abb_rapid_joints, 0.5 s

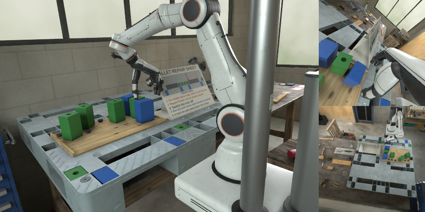R joints -7 17 89 -67 101 77, 614 -64 1152, -1 0 -100, -6 -100 0, 110, tips 21 1 176, 34 132 178, 9 132 178, -14 57 93, -30 56 85. Torso joints 573. Base. Camera -249 589 1396, 73 -62 -28, -66 -75 -6
MoveAbsJ [-7.2,17.0,88.9,-67.4,101.1,76.6], vmax, fine, tool0;
g_MoveTo 110.5;
Set_thumb [21.4,0.5,176.4];
Set_index [34.0,132.2,178.0];
Set_middle [9.1,132.3,178.2];
Set_ring [-13.9,56.8,93.5];
Set_little [-30.3,55.8,84.8];
Set_torso [572.7];
Set_base [0.0,0.0,0.0];

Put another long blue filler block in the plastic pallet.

MoveAbsJ [-5.9,23.7,80.0,-68.1,102.2,74.5], vmax, fine, tool0;
g_MoveTo 110.6;
Set_index [33.9,132.5,178.0];
Set_middle [9.1,132.5,178.2];
Set_ring [-14.0,56.9,93.0];
Set_little [-29.8,55.3,84.0];
Set_base [0.0,0.2,0.0];
